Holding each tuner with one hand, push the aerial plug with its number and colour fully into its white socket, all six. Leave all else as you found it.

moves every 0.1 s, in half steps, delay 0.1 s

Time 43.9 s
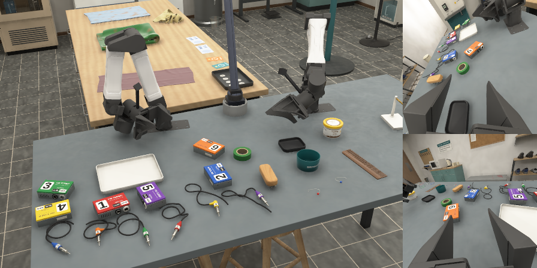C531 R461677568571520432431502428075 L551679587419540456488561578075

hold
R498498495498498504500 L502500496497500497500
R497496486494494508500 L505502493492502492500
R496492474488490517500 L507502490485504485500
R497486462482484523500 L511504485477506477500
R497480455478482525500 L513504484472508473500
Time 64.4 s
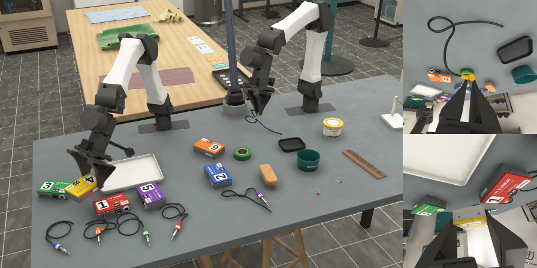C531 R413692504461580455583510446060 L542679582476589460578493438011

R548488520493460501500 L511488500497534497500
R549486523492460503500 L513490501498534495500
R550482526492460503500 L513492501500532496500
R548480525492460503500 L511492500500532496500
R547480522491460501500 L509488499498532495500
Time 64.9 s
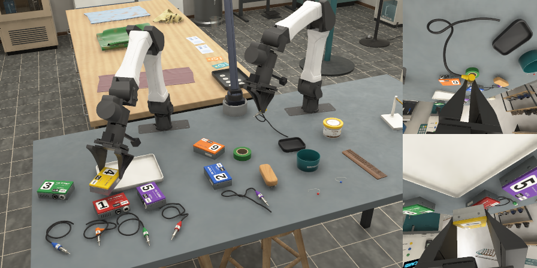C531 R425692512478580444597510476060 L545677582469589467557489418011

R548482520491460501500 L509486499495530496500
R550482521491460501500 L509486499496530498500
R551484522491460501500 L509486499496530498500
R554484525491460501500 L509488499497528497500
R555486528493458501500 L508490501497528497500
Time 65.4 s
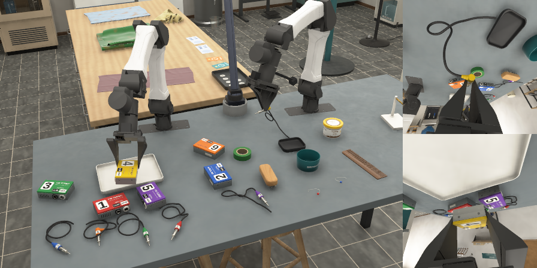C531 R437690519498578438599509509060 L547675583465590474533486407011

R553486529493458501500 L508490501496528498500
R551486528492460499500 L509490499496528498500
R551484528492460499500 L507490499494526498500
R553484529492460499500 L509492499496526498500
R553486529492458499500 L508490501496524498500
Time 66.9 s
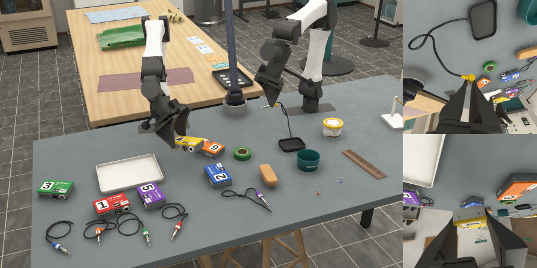C531 R475687547558572463545510589060 L553672583460591490473478406011

R559484530493458495500 L504492500497518501500
R558484527494458493500 L504492500497516501500
R556484526494460493500 L504492500497516501500
R554488527495460491500 L503492499496514500500
R554488532495460491500 L503490497496514500500
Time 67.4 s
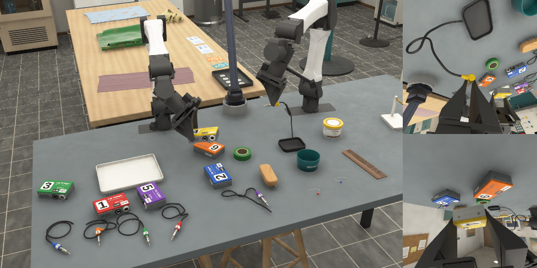C531 R488686555570570483513511599060 L554671583459591494460477411011

R551488533495460491500 L503492499497514501500
R553488534495460491500 L504492500497514501500
R551488533495460491500 L504492500497512501500
R551486533496458489500 L503492499497510501500
R551484533498458490500 L503492499497510503500
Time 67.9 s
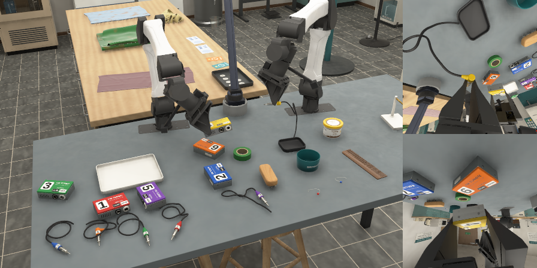C531 R499685565574567507480512597060 L555670583459591497450475417011

R551484533498460490500 L501492498497510503500
R553486534498460490500 L501494498497508501500
R553486534498460488500 L501496498498508499500
R555484534498460488500 L501496498
R553482534500462489500 L500496500499506502500
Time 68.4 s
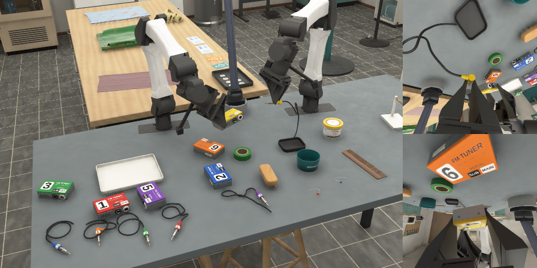C531 R510684574570564532449514585060 L556669583459591499444474421011

R553482534500462489500
R552484535500462489500 L500498500499504502500
R552486535502462490500 L500498500497504501500
R544488530501470492500 L492502508498510499500
R533490520501478492500 L485506515498512499500
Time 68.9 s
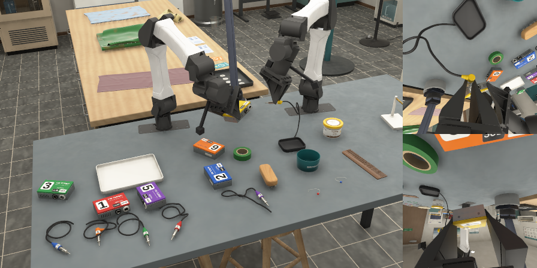C531 R520681583559560554425517564060 L556669583458591500442473423011

R520490513 L481508518498510499500
L482506516
L487504510
hold
hold
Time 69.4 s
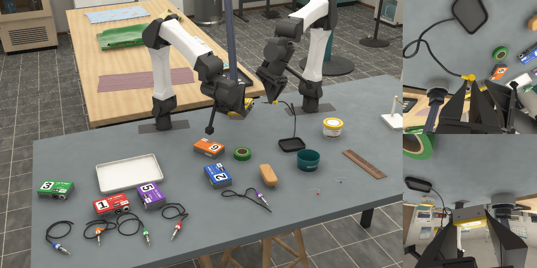C531 R524681586554560559419518556060 L552670587459591502437473427011

hold
hold
hold
hold
hold
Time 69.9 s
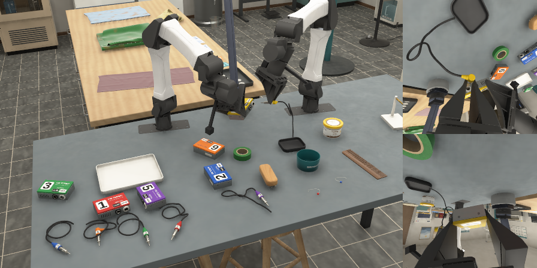C531 R524681586554560559419518556060 L552670587459591502437473427011

hold
hold
hold
L496500500499500502500
L488504502501500503500
L481508505503500503500
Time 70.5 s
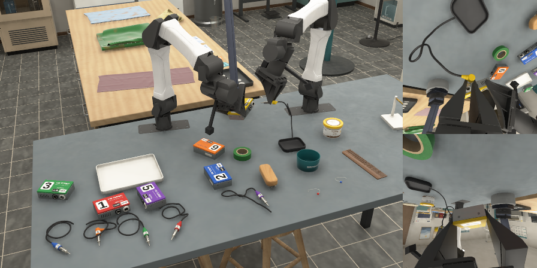C531 R524681586554560559419518556060 L552671587459591502437473427011

L475512509505500504500
L471514512505500504500
L473512512505500504500
L473510512
L475508513499498502500
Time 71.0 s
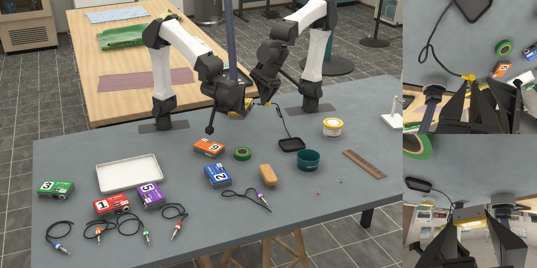C531 R524681586554560559419518556060 L546673589456590505438473426011

L482508512
L490506509500500500500
L494502504
hold
hold
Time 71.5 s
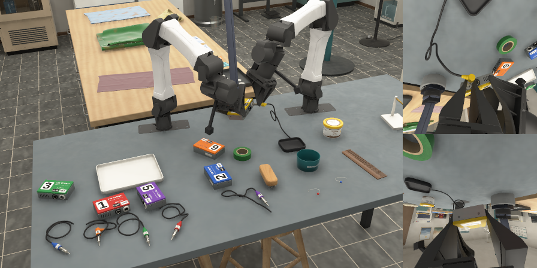C531 R523681586554560559419517556060 L543674591456589504438473426011

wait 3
R521486492498500488500 L488500508503502503500
R532480481494500482500 L478498515506506507500
R552466466487502470500 L461496531512512514500
R570452447478502456500 L440490548518518523500
R590434427469502441500 L422484566525524533500
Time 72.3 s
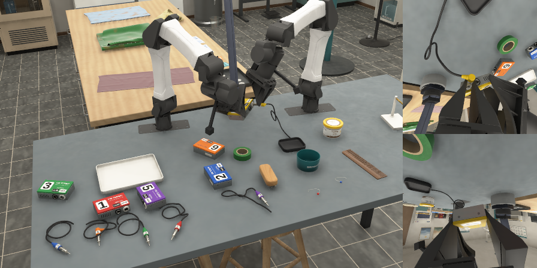C531 R524681585555559559419518556060 L542674592455589505438473426011

R601420413461502433500 L410480579529528539500
R605416408458502430500 L403478585531530539500
R604418410458502430500 L406480582
R590434421462502440500 L422484565523526534500
R575450436468500452500 L441486547517520527500
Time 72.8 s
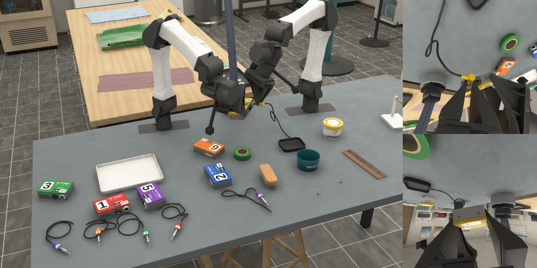C531 R524681586556558560420518557060 L541674593455589507438474426011

R559464453476500464500 L454490530511514520500
R541476470484500476500 L471492518507510514500
R523484486491498485500 L485492504501504507500
R510492498498498495500 L498492495497500503500
R506492501499498497500 L501492494496500500500
R506492501
L500492496
hold
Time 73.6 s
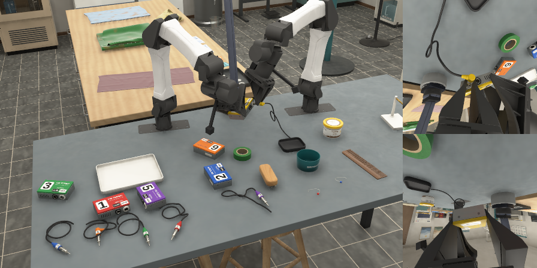C531 R524681586554559560419517556060 L542674592456590505438474426011

hold
L499492497497500503510
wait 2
L500496496
L502494496
L503488497
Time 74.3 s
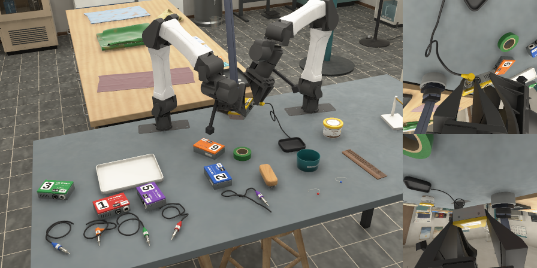C531 R524681586554559560419517556060 L542673592455589504439473426021

L509482495499502502500
L514476493502502505500
L522478490505502509500
L530482485506502511500
L531488483506504511500
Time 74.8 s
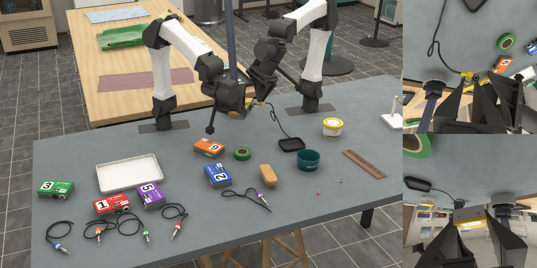C531 R524681586554559560419517556060 L544670591453588506438472426021

L523492488507504509500
L511494494
L506496496
hold
L500500500
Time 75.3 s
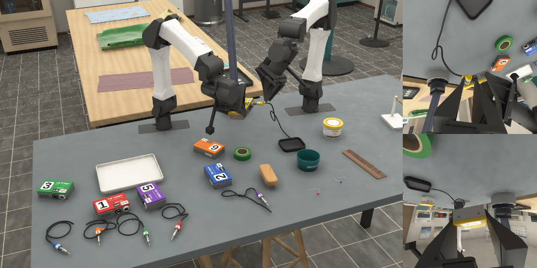C531 R524681586554559560419517556060 L549669588448585511439472426021

hold
L500500500502500501500
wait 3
L499506497500500500486
L497514497
L498524495503502499500
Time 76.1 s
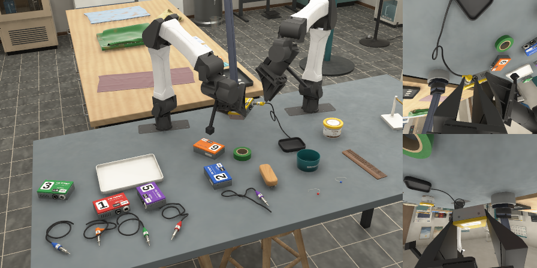C531 R524681586554559560419517556060 L549669588448585511439472426013

L498528495
L494526499501504498500
L492522503
L491514505
L491508505
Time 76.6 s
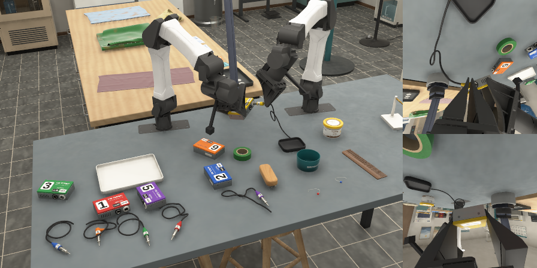C531 R524681586554559560419517556060 L548674588449585512437473427005

L491504505
R509492499500500496500 L489504506
R531478478493502482500 L475502522508506508500
R555460454484502467500 L457498540517512516500
R580442434473502451500 L440494559523518523500
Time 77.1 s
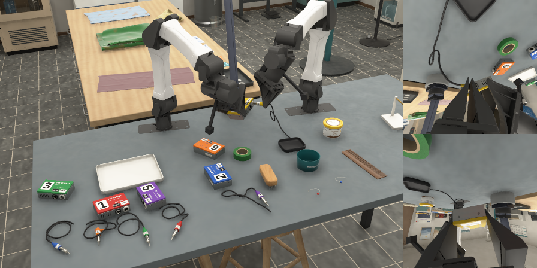C531 R524681586554559560419516557060 L547675589449585512437473427005

R602424415465504439500 L422490575529522530500
R619402394454504424500 L409486591534528536500
R636380375445504409500 L396482610540536543500
R653360357436504396500 L386476625546542550500
R663338343428502384500 L378470637552544557500
